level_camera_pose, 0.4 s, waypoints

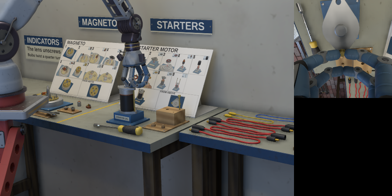R -54 424 1899, 8 100 -6, 66 0 75, 6, tips 18 -11 131, 18 10 131, -18 6 131, -18 -6 131. Base. Camera 573, -1 24 97, 100 4 0
R486606725508600494566500575006t500500500i500500500m500500500r500500500 B500500500

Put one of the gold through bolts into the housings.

R482606723499600490600500491000t500504498i497494497m500493496r500507496
